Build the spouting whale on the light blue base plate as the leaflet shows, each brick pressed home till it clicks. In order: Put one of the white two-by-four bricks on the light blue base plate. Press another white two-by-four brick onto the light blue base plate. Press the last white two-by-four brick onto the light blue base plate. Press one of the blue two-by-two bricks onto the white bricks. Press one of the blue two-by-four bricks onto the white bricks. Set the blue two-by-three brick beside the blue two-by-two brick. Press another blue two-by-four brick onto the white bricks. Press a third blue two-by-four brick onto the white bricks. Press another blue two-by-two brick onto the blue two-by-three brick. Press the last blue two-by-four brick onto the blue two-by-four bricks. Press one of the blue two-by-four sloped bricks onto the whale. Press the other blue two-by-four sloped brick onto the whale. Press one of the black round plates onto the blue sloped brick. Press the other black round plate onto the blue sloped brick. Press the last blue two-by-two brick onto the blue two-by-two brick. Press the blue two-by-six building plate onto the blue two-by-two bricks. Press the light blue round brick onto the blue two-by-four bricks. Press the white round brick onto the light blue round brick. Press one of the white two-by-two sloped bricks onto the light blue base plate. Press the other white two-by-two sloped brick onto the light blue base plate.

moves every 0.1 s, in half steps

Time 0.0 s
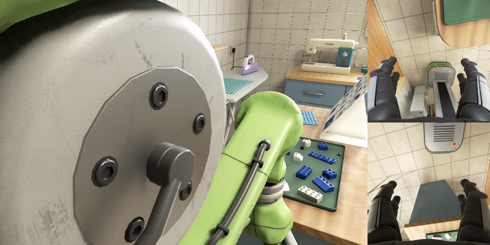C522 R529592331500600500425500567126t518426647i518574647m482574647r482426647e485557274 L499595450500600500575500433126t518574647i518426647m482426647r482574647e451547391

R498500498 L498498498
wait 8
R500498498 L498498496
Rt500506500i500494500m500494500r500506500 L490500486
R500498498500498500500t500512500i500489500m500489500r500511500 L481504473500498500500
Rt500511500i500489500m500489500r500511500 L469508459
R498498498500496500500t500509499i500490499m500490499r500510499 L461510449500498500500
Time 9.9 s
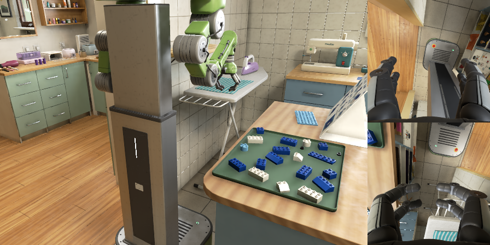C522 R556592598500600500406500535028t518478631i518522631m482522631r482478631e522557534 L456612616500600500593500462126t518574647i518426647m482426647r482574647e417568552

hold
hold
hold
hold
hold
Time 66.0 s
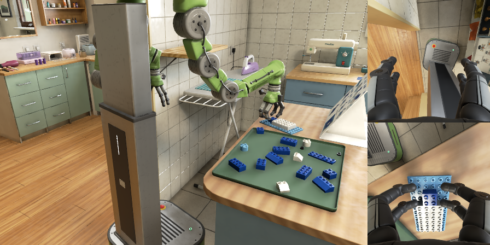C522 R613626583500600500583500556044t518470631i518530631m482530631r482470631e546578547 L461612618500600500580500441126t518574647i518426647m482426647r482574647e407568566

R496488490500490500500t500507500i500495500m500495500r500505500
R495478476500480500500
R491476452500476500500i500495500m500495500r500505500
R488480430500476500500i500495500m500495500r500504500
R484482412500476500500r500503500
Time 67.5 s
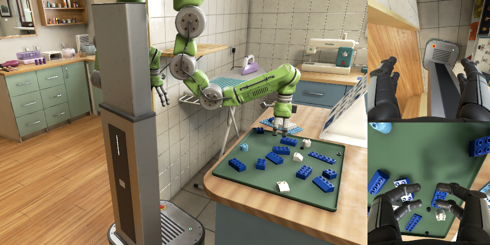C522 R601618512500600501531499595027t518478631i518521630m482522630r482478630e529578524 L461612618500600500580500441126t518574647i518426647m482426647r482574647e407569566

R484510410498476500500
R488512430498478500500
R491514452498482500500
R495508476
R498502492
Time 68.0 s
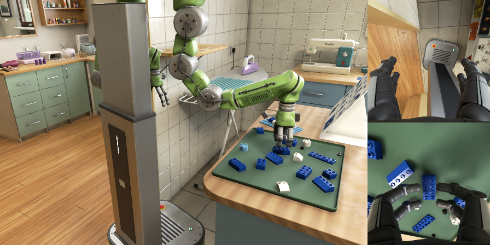C522 R599621498500600501517499599027t518478631i518522630m482522630r482478630e528578521 L461612618500600500580500441126t518574647i518426647m482426647r482574647e407569566

hold
R500498502
hold
hold
R498498502
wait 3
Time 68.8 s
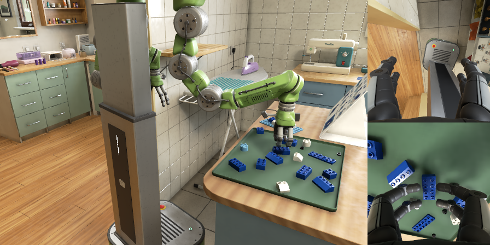C522 R599621498500600500517500599027t518478631i518522630m482522630r482478630e528578521 L461612618500600500580500441126t518574647i518426647m482426647r482574647e407569566

R500510502e500516500 Le502512502
R500522502500498500500
R498522502
R498514502
R498510500
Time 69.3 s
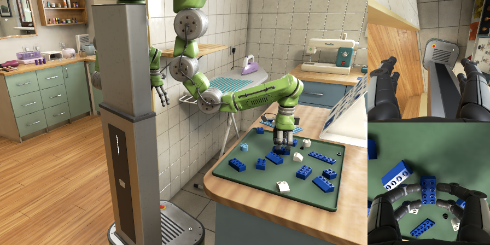C522 R599625499499600500516500599027t518478631i518522630m482522630r482478630e528581521 L461612618500600500580500441126t518574647i518426647m482426647r482574647e408570566

R500506500t500504499i500498500m500498500r500502500
R498504500t500506499i500492500m500492500r500508500
R498502502t500505500i500490500m500490500r500510500
Ri500495500m500495500r500505500
Rt500499500i500497499m500498499r500502499
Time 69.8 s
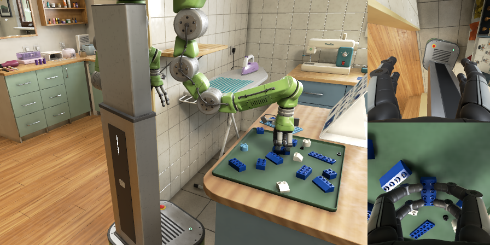C522 R599626499500600500516500599019t518482631i518517632m482516631r482483631e528582521 L461612618500600500580500441126t518574647i518426647m482426647r482574647e408570566

R498502500t500504497i500492495m500493495r500508495
Rt500507495i500487492m500488492r500513492
R498498500t500509495i500486492m500486492r500515492
R500482500t500507496i500488493m500488494r500513493
R502466504t500506497i500490495m500491495r500510495
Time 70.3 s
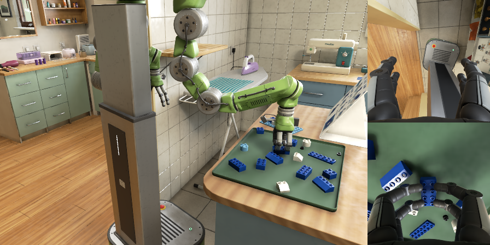C522 R599625499500600500516500599019t518482630i518517631m482516631r482483631e528581521 L461612618500600500580500441126t518574647i518426647m482426647r482574647e408570566

R505458522500490500500
R509460544500478500500
R518468570500474500500
R524480591500474500500e514480518 Le500502500
R527486599500474500500e515482520 Le500504500
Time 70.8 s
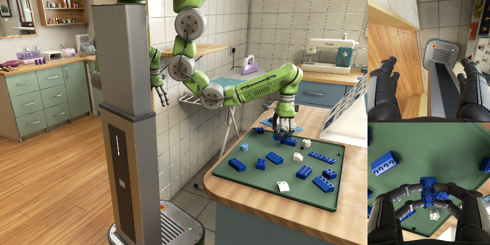C522 R603616513500600499498501600019t518482631i518517631m482516631r482483631e531576524 L461612618500600500580500441126t518574647i518426647m482426647r482574647e408570566

R527490601502474500500t501507496i500488494m500489494r500512494
R527492601502474500500i500487492m500488493r500513492
R527494599502474500500t500509495i500486492m500486493r500515492
R527496599502474498500
R527498601502474498500
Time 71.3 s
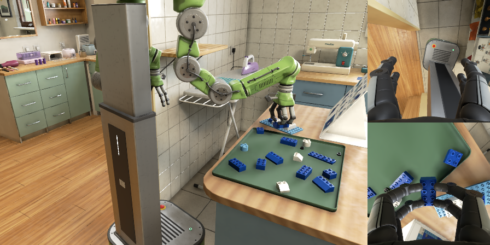C522 R611614541499600500473500596019t518482631i518517631m482516631r482483631e538574531 L461612618500600500580500441126t518574647i518426647m482426647r482574647e408571567

R525500601500474500500
R526502597502474500500
R526506593502474498500
R524510585502476498500
R518512566502478498500
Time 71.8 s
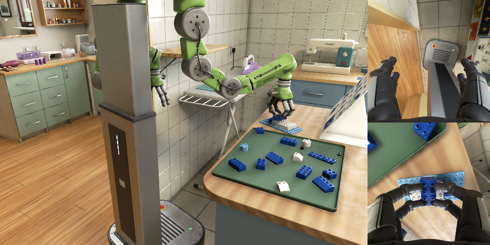C522 R618616567499600499451500587019t518482631i518517631m482516631r482483631e548571542 L461612618500600500580500441126t518574647i518426647m482426647r482574647e408571567

R511512544502482498500
R505508522502490498500
Rt500507495i500488493m500489493r500513493
Rt500506496i500490495m500491495r500511494
hold
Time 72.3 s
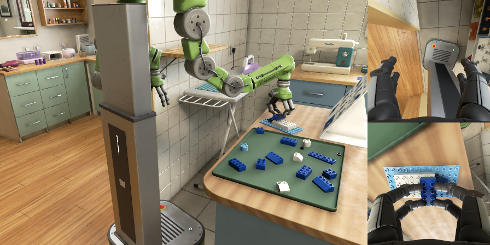C522 R620618573500600500444500583019t518482630i518517631m482516631r482483631e550571544 L461612618500600500580500441126t518574647i518426647m482426647r482574647e408571566

R498498498
hold
R498498498
R498498496
hold
hold
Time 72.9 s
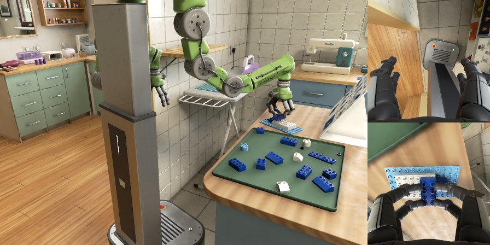C522 R620618573500600500444500583019t518482630i518517631m482516631r482483631e550571544 L461612618500600500580500441126t518574647i518426647m482426647r482574647e408571567

hold
R496502498
R496506498
R496508498
R496506500
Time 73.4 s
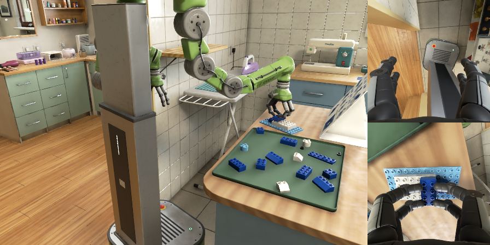C522 R620619572500600500444500583019t518482630i518517631m482516631r482483631e550571544 L461612618500600500580500441126t518574647i518426647m482426647r482574647e408571567

R496504500
hold
hold
R498502498
Rm500490495
R500504498t501507496i500488494m500489494r500513493
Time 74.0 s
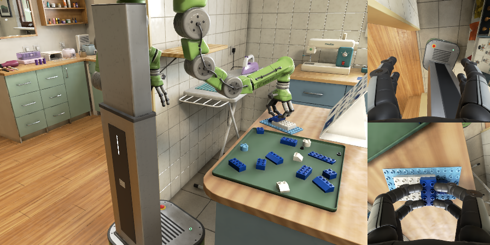C522 R620620572500600500444500583019t518482630i518517631m482516631r482483631e549572544 L461612618500600500580500441126t518574647i518426647m482426647r482574647e408571567

R500512500t501508496i500487493m500487493r500514492
R498522500t500509495i500486492m500487492r500515491
R496532498i500486493
R496540498t500509496i500485493m500486493r500515493
R496548498
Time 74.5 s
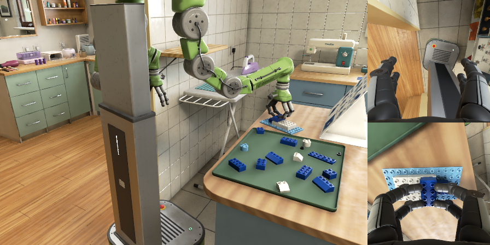C522 R620620573502600501444500583020t518482629i518518629m482516629r482483629e550572544 L460612618500600500580500441126t518574647i518426647m482426647r482574647e408570567

R496556498
R496558498
R496554498t500507498i500489497m500489496r500511496
R496528498t500502500i500496500m500496499r500504499
R496504498t500500501i500500501m500500501r500500501
